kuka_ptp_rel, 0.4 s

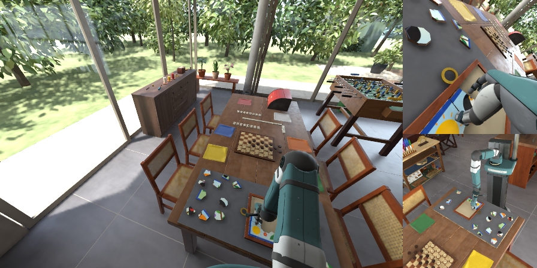R joints 16 63 120 -30 -7, 462 -102 802, -18 -3 -98, 97 -17 -17, 34, tips 16 13 125, 15 79 125, 6 43 68. Torso joints 778. Base. Camera 26 183 1744, 79 9 -61, 11 -99 0

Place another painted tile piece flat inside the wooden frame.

PTP_REL {A1 3.75, A2 -0.62, A3 -0.12, A4 2.39, A5 -0.27}
GRIP(34.3)
SET_thumb({thumb_x -1.1, thumb_y 1.1, thumb_z 0.0})
SET_middle({middle_x 0.0, middle_y -0.1, middle_z 3.1})
